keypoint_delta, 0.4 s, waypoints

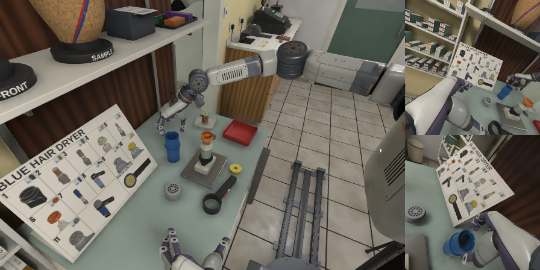R -103 527 654, 0 100 0, -97 0 -25, 60, tips 15 9 124, 24 84 126, 7 84 126, -10 40 66, -21 39 60. L 4 455 202, 10 49 86, 99 0 -11, 96, tips 15 12 123, 21 -106 124, 4 -106 125, -13 -107 122, -28 -104 102. Base. Camera 688, 2 64 77, 100 -3 0

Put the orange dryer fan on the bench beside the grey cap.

R613435456496500498504500500t500501500i499499500m500500499r500501500l500501500 L500500500 B500500500
